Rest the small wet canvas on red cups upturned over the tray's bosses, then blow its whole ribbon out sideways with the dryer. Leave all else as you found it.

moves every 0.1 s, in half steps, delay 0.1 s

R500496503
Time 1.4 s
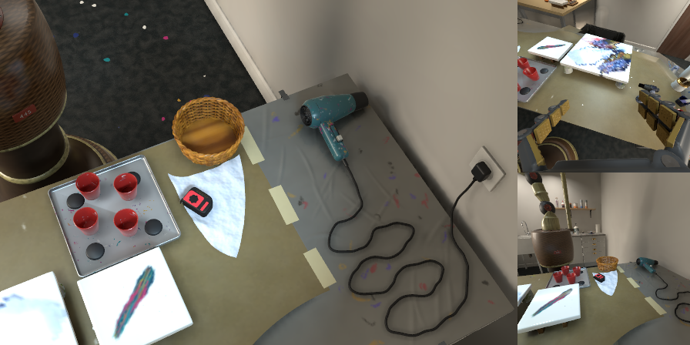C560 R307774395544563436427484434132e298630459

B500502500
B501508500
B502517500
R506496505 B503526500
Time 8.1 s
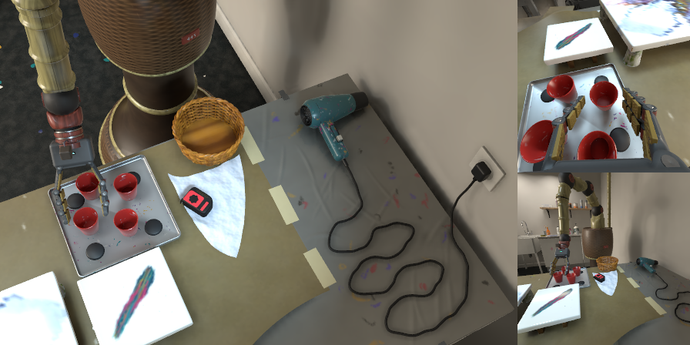C560 R413828410516571431402500478079e410677480

R500502497
R500498500
hold
hold
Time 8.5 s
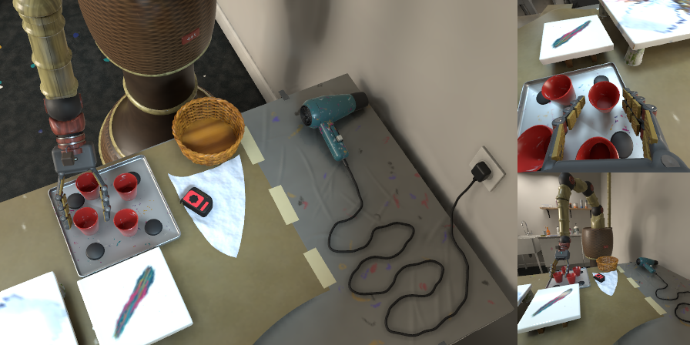C560 R413831408515571431402500479079e410679479

R500496503500500500471
hold
hold
hold
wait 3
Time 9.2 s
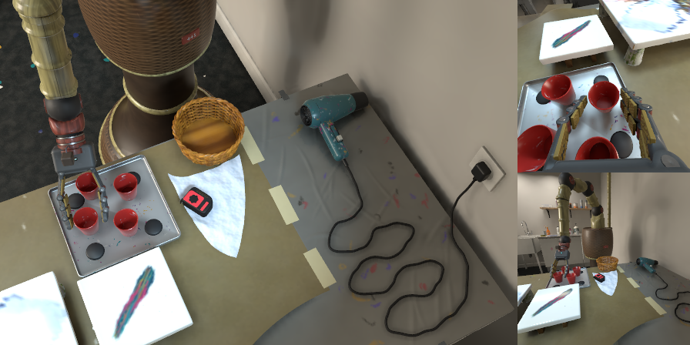C560 R413831409515571431402500479066e410679479

hold
hold
hold
R501492502498498501500
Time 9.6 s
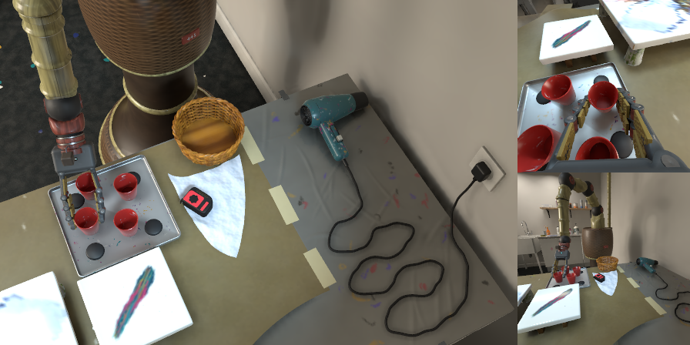C560 R413830409515571431402500479053e410679479

R501484502496492505500
R500472503489478513500
R500462503481456526500
R500462503472436537500
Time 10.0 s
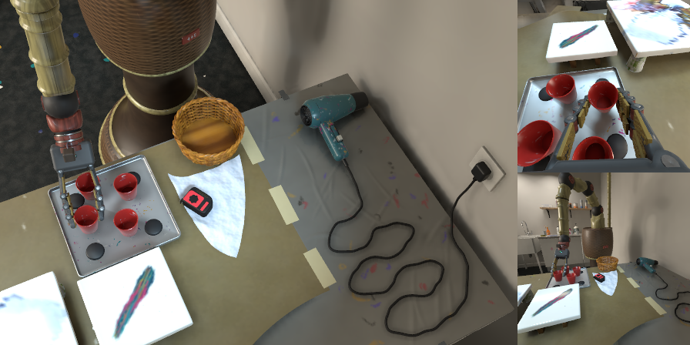C560 R413827408518568429406491467052e409678480

R500468503462420547500
R500474503457412553500
R498476501455412554500
R496480501452414554500e456524504
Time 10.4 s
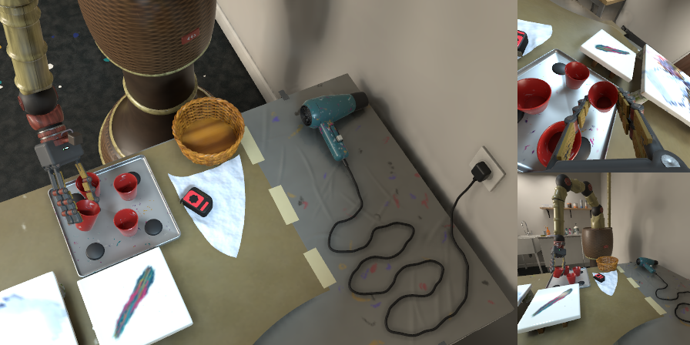C560 R413821408538558429450448431052e401679484

R495484503448414554500e458528496
R494486502447414553500
R494488499447414553500
R493492500444414552500
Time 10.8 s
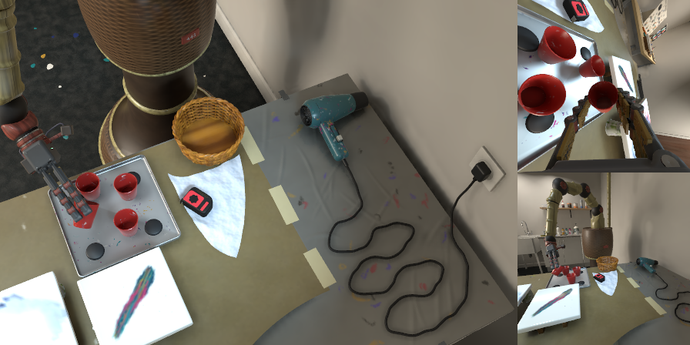C560 R412818408560553440520417448052e392684485

R493496497443414548500
R493500497444414545500
R495502496443414543500
R495504493441414542500
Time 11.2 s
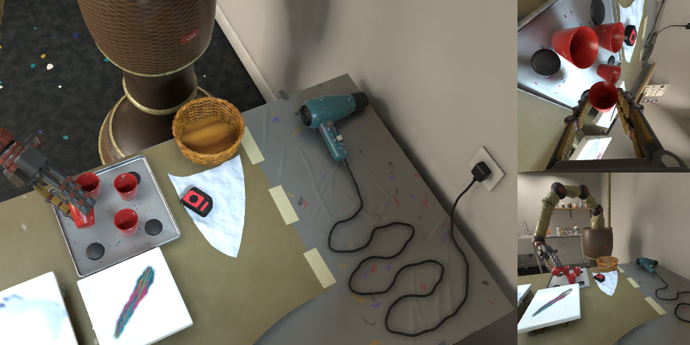C560 R410818408573554458562421505052e389690483

R497508495442412539500
R497512495445410537500
R498516494447408536500
R500520493450406530500
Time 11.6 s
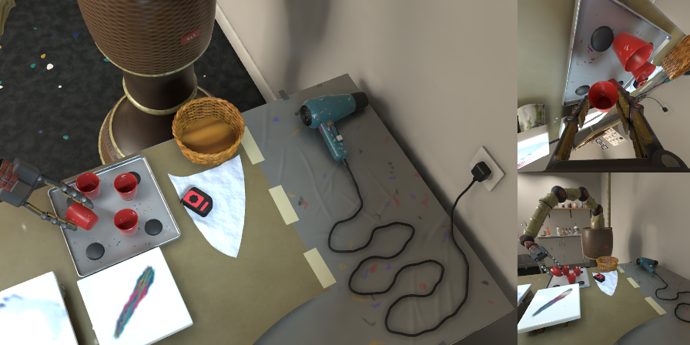C560 R409821406575565487547463580052e391698479

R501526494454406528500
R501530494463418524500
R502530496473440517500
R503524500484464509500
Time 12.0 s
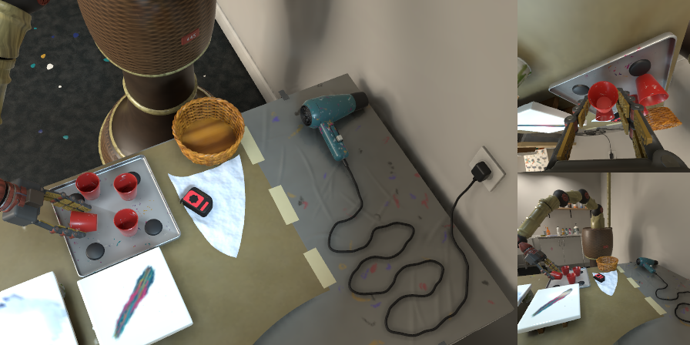C560 R409828404562578510489496599052e398706472

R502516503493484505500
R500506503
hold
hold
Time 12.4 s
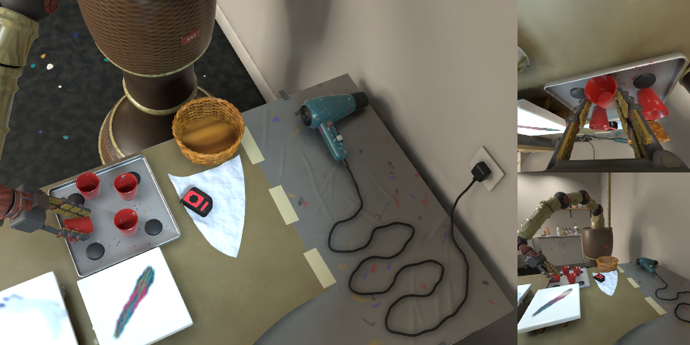C560 R409831404558580513478500597050e401710470

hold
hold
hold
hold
